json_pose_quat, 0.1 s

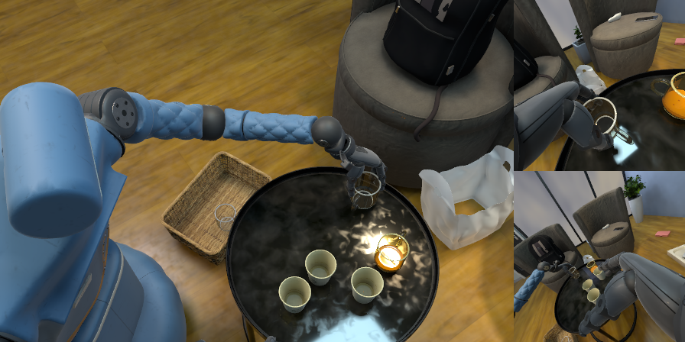R 538 -104 738, -23 84 -49, 97 21 -11, 96, tips 17 -13 122, 29 106 124, 6 107 125, -18 107 121. L 734 415 492, 10 -32 -94, -82 -57 11, 65, tips 16 -9 124, 28 -91 127, 6 -92 124, -17 -91 121. Camera 662 -313 1623, -16 53 -83, 98 21 -5
{"right": {"position": [0.538, -0.104, 0.738], "rotation": [0.420, -0.564, -0.654, -0.279], "gripper": 0.096, "thumb": [0.017, -0.013, 0.122], "index": [0.029, 0.106, 0.124], "middle": [0.006, 0.107, 0.125], "ring": [-0.018, 0.107, 0.121]}, "left": {"position": [0.734, 0.415, 0.492], "rotation": [0.123, 0.878, -0.448, 0.117], "gripper": 0.065, "thumb": [0.016, -0.009, 0.124], "index": [0.028, -0.091, 0.127], "middle": [0.006, -0.092, 0.124], "ring": [-0.017, -0.091, 0.121]}}

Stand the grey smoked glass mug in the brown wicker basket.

{"left": {"position": [0.719, 0.422, 0.518], "rotation": [0.119, 0.879, -0.443, 0.127], "gripper": 0.050, "thumb": [0.019, -0.042, 0.118], "index": [0.027, -0.081, 0.128], "middle": [0.006, -0.076, 0.123]}}
